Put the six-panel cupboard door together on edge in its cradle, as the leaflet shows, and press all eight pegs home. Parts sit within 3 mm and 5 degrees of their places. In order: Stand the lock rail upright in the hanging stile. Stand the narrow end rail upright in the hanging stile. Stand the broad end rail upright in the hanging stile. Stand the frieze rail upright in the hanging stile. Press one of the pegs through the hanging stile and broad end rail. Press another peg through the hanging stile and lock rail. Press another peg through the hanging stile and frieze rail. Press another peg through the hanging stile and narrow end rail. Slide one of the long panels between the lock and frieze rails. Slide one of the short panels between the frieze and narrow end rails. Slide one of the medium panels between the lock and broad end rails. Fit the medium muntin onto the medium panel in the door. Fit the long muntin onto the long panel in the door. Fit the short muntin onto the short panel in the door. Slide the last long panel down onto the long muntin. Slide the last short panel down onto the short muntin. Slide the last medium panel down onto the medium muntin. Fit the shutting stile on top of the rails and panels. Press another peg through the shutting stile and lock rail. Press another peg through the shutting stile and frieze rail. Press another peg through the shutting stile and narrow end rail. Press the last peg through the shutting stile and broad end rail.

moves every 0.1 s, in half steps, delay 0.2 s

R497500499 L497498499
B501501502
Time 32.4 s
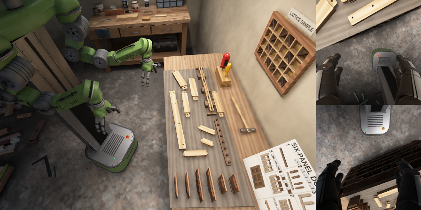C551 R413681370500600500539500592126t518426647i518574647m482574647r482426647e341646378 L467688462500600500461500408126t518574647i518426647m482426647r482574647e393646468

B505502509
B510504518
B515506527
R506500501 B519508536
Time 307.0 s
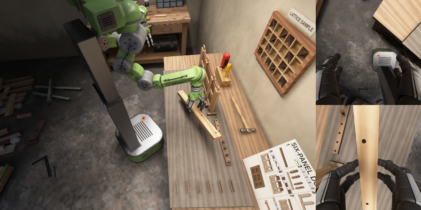C551 R542706402505595470406494466037t518473646i518526646m482527646r482473646e464664429 L455688584500600500558500418126t518574647i518426647m482426647r482574647e412647524

R533432541454456503500
R533430545454456503500
R531430546453454501500
R533432548453454501500
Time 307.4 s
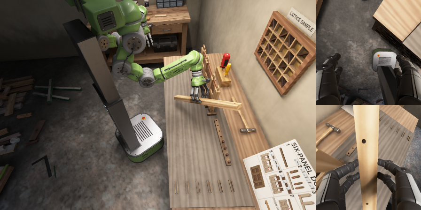C551 R550690410518579442422476442037t518473646i518526646m482527646r482473646e466660431 L455688584500600500558500418126t518574647i518426647m482426647r482574647e412647524

R530436552454454503500
R530436555454454503500
R527440558454454503500
R528444563456452502500
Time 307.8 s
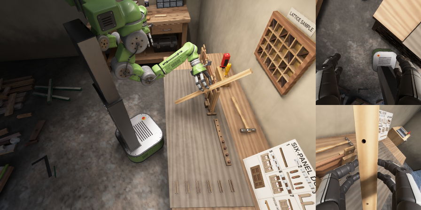C551 R558675421540556428445451432037t518473646i518526646m482527646r482473646e466658433 L455688584500600500558500418126t518574647i518426647m482426647r482574647e412647524

R524452568456452502500
R520460573456452502500
R515470576458452500500
R511480578457450499500
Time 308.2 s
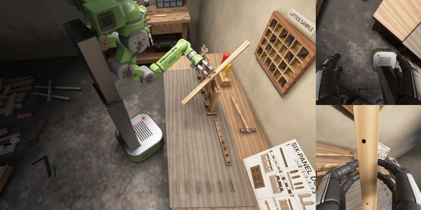C551 R565663434562535430468430436037t518473646i518526646m482527646r482473646e464658434 L455688584500600500558500418126t518574647i518426647m482426647r482574647e412647524

R506494581457450499500
R503506581458450500500
R501518577460450499500
R501528573458450498500
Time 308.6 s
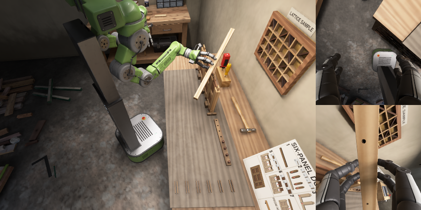C551 R569657455587513453491409459037t518473646i518526646m482526646r482473646e460660431 L455688584500600500558500418126t518574647i518426647m482426647r482574647e412647524

R502538563460452497500
R505542549467458497500
R506536532477470498500
R506526517486482500500
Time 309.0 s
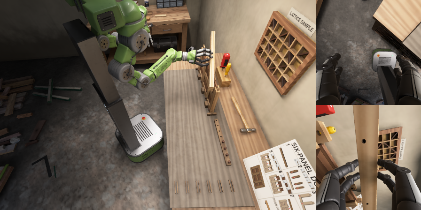C551 R570662472599501485500401488037t518473646i518526646m482526646r482473646e455662426 L455688584500600500558500418126t518574647i518426647m482426647r482574647e412647524

R503514505
R500504500500496500500
hold
hold
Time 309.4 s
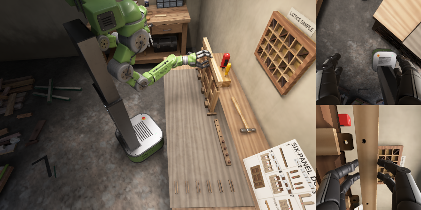C551 R571668478600500500500400501037t518473646i518526646m482526646r482473646e453663425 L455688584500600500558500418126t518574647i518426647m482426647r482574647e412647524

hold
hold
R500498496
R501496494
hold
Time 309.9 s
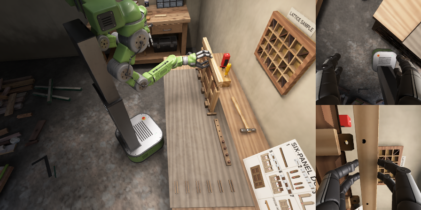C551 R571669478600500501500400500037t518473646i518526646m482526646r482473646e453663424 L455688584500600500558500418126t518574647i518426647m482426647r482574647e412647524

hold
hold
R496504498
R496510498499500503500
R499512498
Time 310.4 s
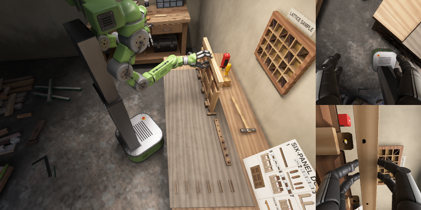C551 R572668478600500501500400500037t518473646i518526646m482526646r482473646e453663424 L455688584500600500558500418126t518574647i518426647m482426647r482574647e412647524

R499514498501500502500
R497512499
R497508499
R499504498
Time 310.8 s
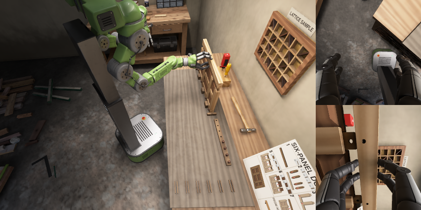C551 R572671477600501501501400500037t518473646i518526646m482526646r482473646e453663424 L455688584500600500558500418126t518574647i518426647m482426647r482574647e412647524

hold
hold
hold
Rt500520493i500471489m500472490r500529490
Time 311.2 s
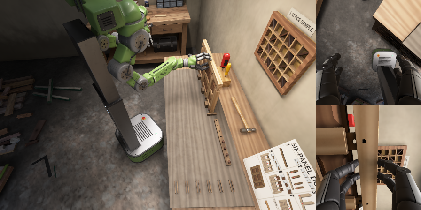C551 R572673478600502501502400500038t518473646i518526646m482527646r482473646e453663425 L455688584500600500558500418126t518574647i518426647m482426647r482574647e412647524

Rt500506498i500491498m500491498r500509498
Rt500499500i500501500m500501500r500499500
Rt500499500m500501500r500499500
Rt500499500i500502500m500502500r500499500
Rt500499500i500502500m500502500r500499500
Ri500502500m500502500
hold
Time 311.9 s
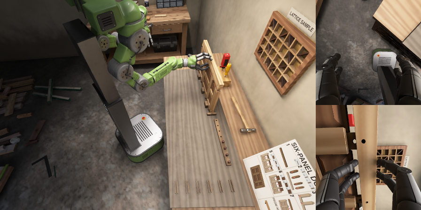C551 R572673478600502501502400500043t518469646i518528646m482528646r482469647e453663425 L455688584500600500558500418126t518574647i518426647m482426647r482574647e412647524

R496500498499500503500
R496498498500500512500t500500499r500501499
R498496497500500519500
R499496498500500523500
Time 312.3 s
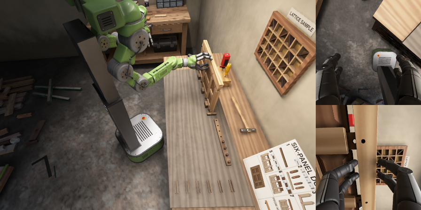C551 R571673478600504501504400500045t518468646i518530646m482530646r482468647e453663425 L455688584500600500558500418126t518574647i518426647m482426647r482574647e412647524

R499498498500500526500t500501500r500502500
R500500500500500526500r500502500
R500502500502500522500
R499508498501500513500
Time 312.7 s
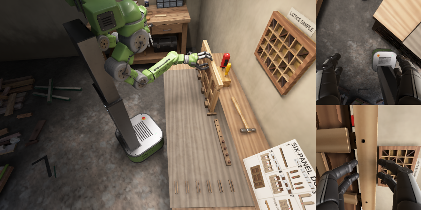C551 R572673477598521501521402500046t518468646i518530646m482530646r482468646e453658425 L455688584500600500558500418126t518574647i518426647m482426647r482574647e412647524

R499512498t500501500r500502500
R499512498
R497512499
R496514498i500501500m500501500r500499500
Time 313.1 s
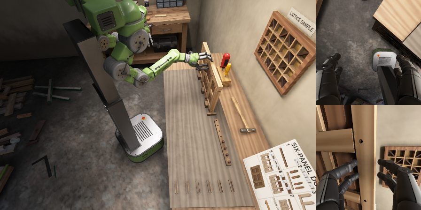C551 R572676478596529501529404500046t518468646i518530646m482530646r482469646e454656426 L455688584500600500558500418126t518574647i518426647m482426647r482574647e412647525

R498510497
R499508498
Ri500501500m500501500
hold
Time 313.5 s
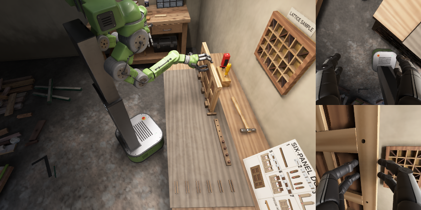C551 R572678478596529501529404500046t518469646i518531646m482531646r482469646e454656426 L455688584500600500558500418126t518574647i518426647m482426647r482574647e412647524

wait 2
Rm500499500
Rt500496500i500503500m500503500r500496500
R493498497i500504500
R482496497499502498500m500504500
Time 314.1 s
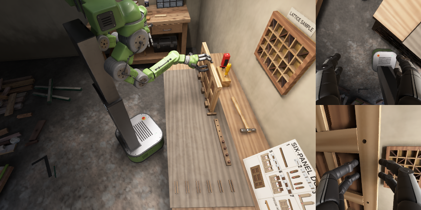C551 R571679478596529501529404500048t518469646i518532646m482532646r482469646e454657426 L455688584500600500558500418126t518574647i518426647m482426647r482574647e412647525

R460492497499506498500m500502500
R443496488498516497500t500504500i500495500m500495500r500504500
R431506473497534492500t500510500i500489500m500489500r500510500
R433520453496548486500t500511500i500488500m500488500r500511500
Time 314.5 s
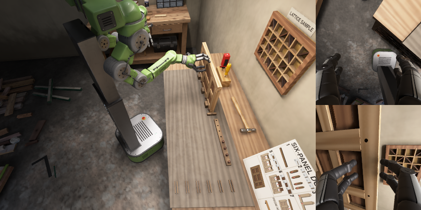C551 R567678477596529499529404500054t518465646i518536646m482536646r482465646e452656424 L455689584500600500558500418126t518574647i518426647m482426647r482574647e412647525

R449536430494558480500t500511500i500489500m500488500r500511500
R468550411497560476500t500501500i500497500m500496500r500503500
R482560400499556472500t500510497i500485495m500485495r500515495
R495564394500550469500t500502500i500497500m500497500r500502500
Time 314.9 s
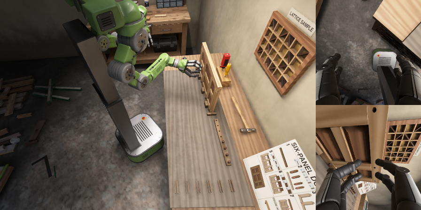C551 R553684464591517463516402494029t518478646i518523646m482523647r482477646e454659423 L455688584500600500558500418126t518574647i518426647m482426647r482574647e412647525

R505566391502544466500t500503501i500498501r500502501
R510566388508538464500t500502500i500496500m500496500r500503500
R514562387513532464500t500513495i500480492m500480492r500520492
R519560387516528462500t500500501i500499500m500499500r500500501
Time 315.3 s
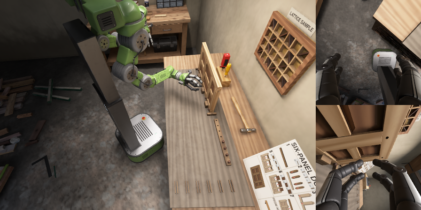C551 R552698440575498433490401491021t518481646i518518646m482518646r482482646e458665429 L455688584500600500558500418126t518574647i518426647m482426647r482574647e412647524

R524558388520522461500i500507503m500507503r500493503
R528554386528518461500
R531546384537514461500
R533542383544510458500
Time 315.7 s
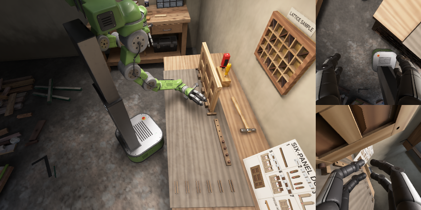C551 R557710415558489420460410483015t518483646i518514646m482514646r482485646e465671434 L455688584500600500558500418126t518574647i518426647m482426647r482574647e412647524

R535536386550508459500
R537526389554506462500m500501500
R537516397559504463500
R538510406563502465500
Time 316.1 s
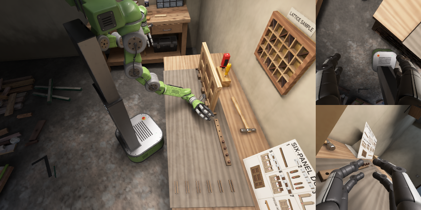C551 R564719390550500413433436462020t518482647i518518647m482518647r482481647e472673433 L455688584500600500558500418126t518574647i518426647m482426647r482574647e412647524

R537504413564502470500
R538498417561500473500
R539498423556500479500
R537500432543500485500
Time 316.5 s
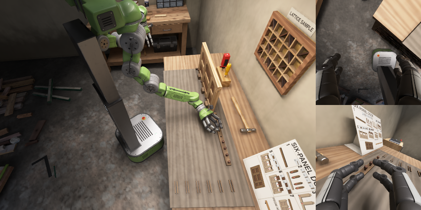C551 R572722372550523417421471445020t518482647i518518647m482519647r482481647e472671429 L455688584500600500558500418126t518574647i518426647m482426647r482574647e412647524

R531502448524500490500
R519506467511500495500
R507502484
R500498496
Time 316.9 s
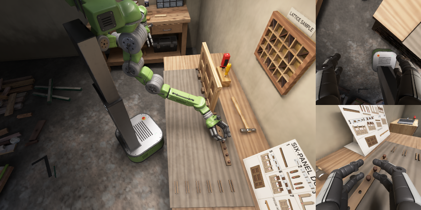C551 R580724357554542427419499441020t518482647i518518647m482519647r482481647e478668424 L455688584500600500558500418126t518574647i518426647m482426647r482574647e412647525

hold
hold
hold
hold
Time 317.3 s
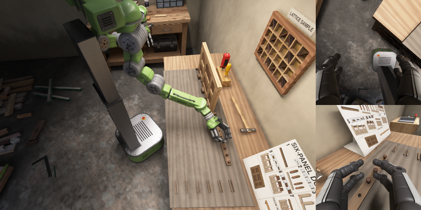C551 R581724356554542427419500441020t518482647i518518647m482519647r482481647e479668423 L455688584500600500558500418126t518574647i518426647m482426647r482574647e412647524

R498500501
hold
hold
R498512501
R500524500
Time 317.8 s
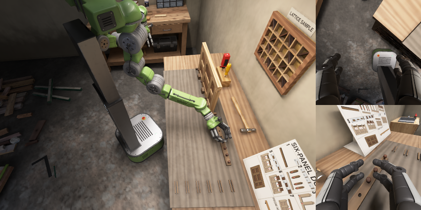C551 R581724356554542427419500441020t518482647i518518647m482519647r482481647e479668423 L455688584500600500558500418126t518574647i518426647m482426647r482574647e412647524

R500526500
R498522501
R498512501
hold
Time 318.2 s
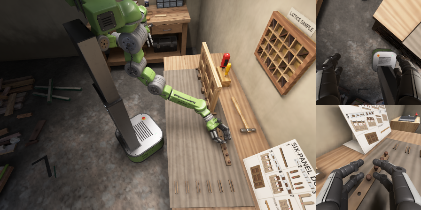C551 R581728356554542427419500441020t518482647i518518647m482519647r482481647e481669423 L455688584500600500558500418126t518574647i518426647m482426647r482574647e412647524

R497498499
Rt500504500i500497500m500497500r500503500
Rt500506500i500495500m500494500r500505500
Rt500506500i500495500
Rt500506500i500495500m500494500r500505500
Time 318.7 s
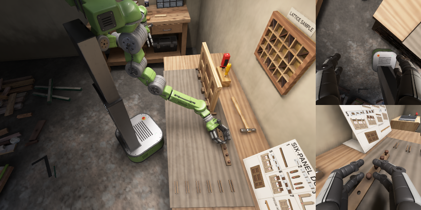C551 R581730357554542427419500441017t518484647i518517647m482517647r482482647e481669423 L455688584500600500558500418126t518574647i518426647m482426647r482574647e412647524

Rt500506500i500495500m500494500r500505500
Rt500506500i500495500m500499500r500500499
Rt500505500i500494500m500500499r500500499
Ri500494500
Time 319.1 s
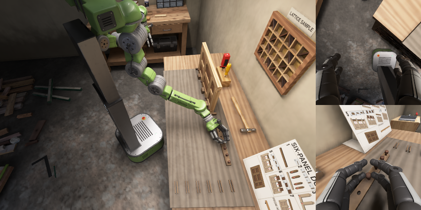C551 R581730357554543427419500441003t518492647i518511647m482513648r482486647e481669423 L455688584500600500558500418126t518574647i518426647m482426647r482574647e412647524

Rt500502499i500497499m500494498r500504499
Rt500506497i500492496m500487496r500510497
Rt500511494i500485492m500481493r500517494
Rt500513493i500481490m500478490r500521491
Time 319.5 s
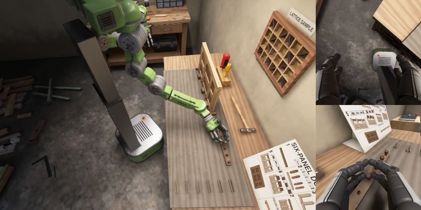C551 R581730357554543427419500441000t518494647i518508648m482514647r482485647e481669423 L455688584500600500558500418126t518574647i518426647m482426647r482574647e412647524

Rt500513493i500482490
hold
R497492499
R498486501
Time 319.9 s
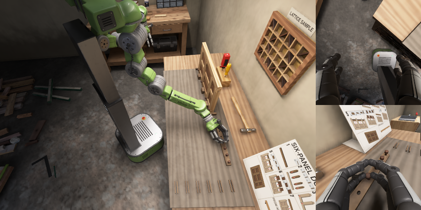C551 R581730356554543427419500441000t518496646i518506646m482511647r482486647e481669423 L455688584500600500558500418126t518574647i518426647m482426647r482574647e412647524

R493476507501506497500
R484470520500514493500
R470476542501528487500
R455482564504538481500
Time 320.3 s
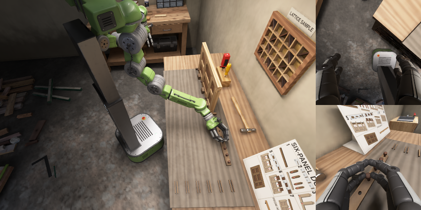C551 R581727357553542426418501442000t518496646i518506646m482511647r482486647e480669423 L455688584500600500558500418126t518574647i518426647m482426647r482574647e412647524

R444486584507544477500
R441490598509544473500
R445490605512540471500
R451486606514536470500
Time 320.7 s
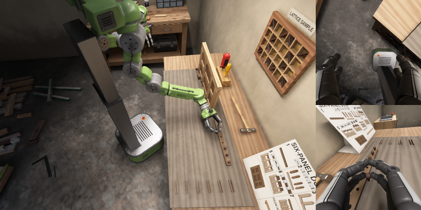C551 R570722373536539415407517468000t518496646i518506646m482511647r482486647e476670428 L455688584500600500558500418126t518574647i518426647m482426647r482574647e412647524

R458478609519534469500
R463474611523532469500
R469470612528532469500
R473466611532530468500
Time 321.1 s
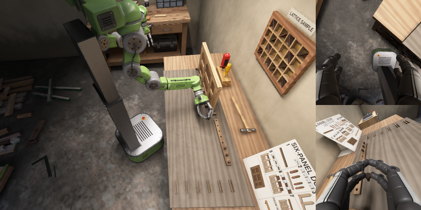C551 R560719397523543413409541496000t518496646i518506646m482511647r482486647e474670433 L455688584500600500558500418126t518574647i518426647m482426647r482574647e412647524

R478462611534530467500
R482458610538530467500
R486454610543528466500
R489454606546528469500
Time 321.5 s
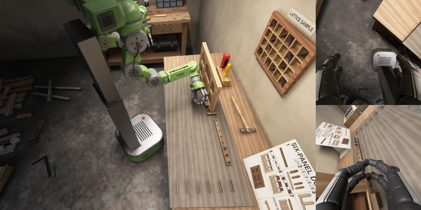C551 R554712422518558421424559527000t518496646i518506646m482511647r482486647e474667437 L455688584500600500558500418126t518574647i518426647m482426647r482574647e412647524

R490454605549530469500
R493454601549528469500
R495452598552528470500
R496454595553528472500
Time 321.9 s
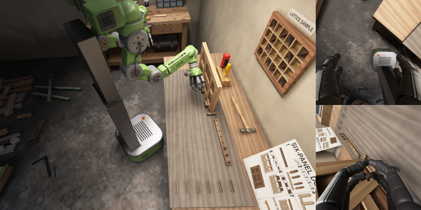C551 R552702446520578441448560561000t518496646i518506646m482511647r482486647e475664440 L455688584500600500558500418126t518574647i518426647m482426647r482574647e412647524

R498456591554528473500
R500456587555528475500e503504508
R500458583555528475500
R502458582552528477500
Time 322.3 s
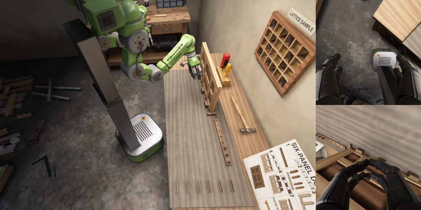C551 R551693468529590469475538589000t518496646i518506646m482511647r482486646e475664443 L455688584500600500558500418126t518574647i518426647m482426647r482574647e412647524

R502458582545522481500
R504462578535516488500
R506470562521510492500
R505480542510504496500
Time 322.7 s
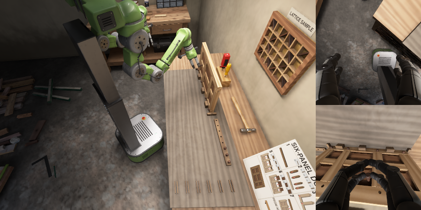C551 R552684486540591495496507600000t518496646i518506646m482511647r482486647e476666445 L455688584500600500558500418126t518574647i518426647m482426647r482574647e412647524

R500490519
hold
hold
R499498498
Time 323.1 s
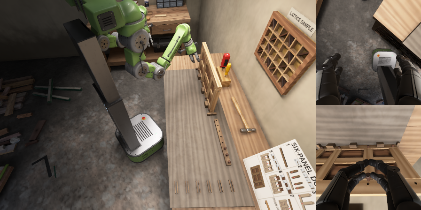C551 R553681495542591499500501600000t518496646i518506646m482511647r482486647e479665450 L455689585500600500558500418126t518574647i518426647m482426647r482574647e412647524

hold
R502498499
R510500496
R517500497
